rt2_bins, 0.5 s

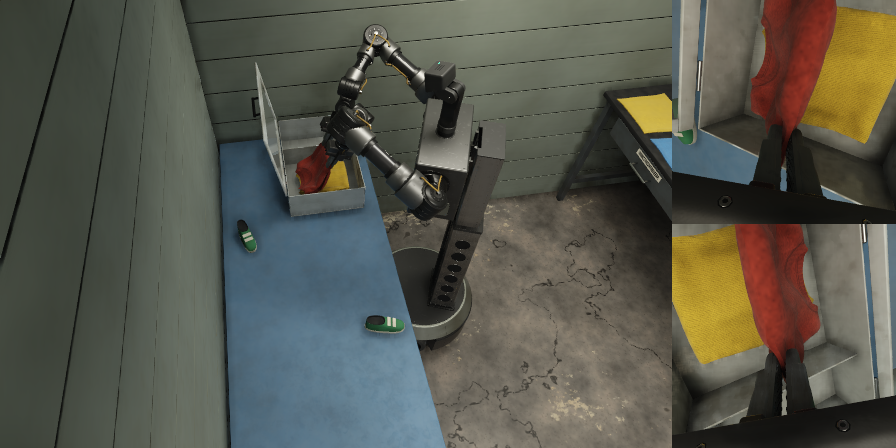R 531 -175 216, 36 20 -91, 85 33 41, 6. L 484 -52 216, 40 10 -91, -85 -33 -41, 7. Base. Camera 138 1395 1772, 13 -59 -80, -98 -22 0

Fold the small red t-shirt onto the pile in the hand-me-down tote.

0 111 123 107 126 134 128 242 111 122 107 127 132 128 242 128 128 128
